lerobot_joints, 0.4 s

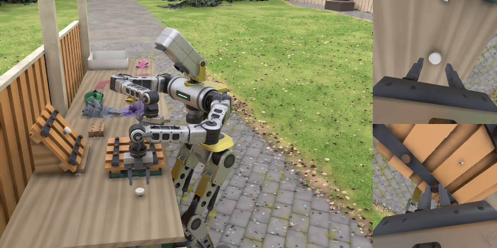R joints 99 8 -91 106 98 -88 66, 330 44 104, 2 1 -100, 51 -86 0, 18. L joints 84 42 -78 69 83 -95 -93, 551 299 69, 0 0 -100, -88 48 0, 55. Torso joints 367. Base. Camera 1168 1409 818, -56 -74 -37, -80 61 1
{"right_j1.pos": 99.1, "right_j2.pos": 8.4, "right_j3.pos": -90.6, "right_j4.pos": 105.6, "right_j5.pos": 97.9, "right_j6.pos": -88.1, "right_j7.pos": 66.1, "right_grip.pos": 17, "left_j1.pos": 84.1, "left_j2.pos": 41.8, "left_j3.pos": -78.3, "left_j4.pos": 68.5, "left_j5.pos": 83.0, "left_j6.pos": -95.5, "left_j7.pos": -92.8, "left_grip.pos": 50, "t1.pos": 367.0, "forward.pos": 0.0, "left.pos": 0.0, "turn_left.pos": 0.0}

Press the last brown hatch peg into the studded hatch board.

{"right_j1.pos": 96.6, "right_j2.pos": 8.1, "right_j3.pos": -93.3, "right_j4.pos": 105.9, "right_j5.pos": 94.7, "right_j6.pos": -86.2, "right_j7.pos": 66.5, "right_grip.pos": 0, "left_j1.pos": 84.2, "left_j2.pos": 41.6, "left_j3.pos": -78.3, "left_j4.pos": 68.1, "left_j5.pos": 83.0, "left_j6.pos": -95.5, "left_j7.pos": -93.0, "left_grip.pos": 50, "t1.pos": 366.4, "forward.pos": 0.0, "left.pos": 0.0, "turn_left.pos": 0.0}
